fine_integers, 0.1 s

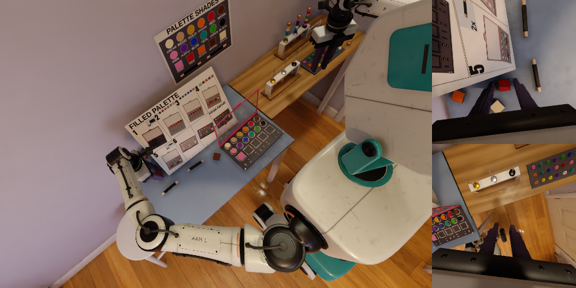R 400 -340 231, 0 0 -100, -41 -91 0, 30. L 562 432 22, 0 -14 -99, -100 2 0, 50. Base. Camera 115 289 857, 41 -16 -90, -60 -79 -13
39974,-33988,23144,-30661,6654,36,2973,56181,43185,2211,21310,-21699,1533,5028,0,0,0

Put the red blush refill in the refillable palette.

39973,-33992,23143,-30660,6657,24,2973,56174,43187,2207,21407,-21608,1538,2727,-4,-2,1
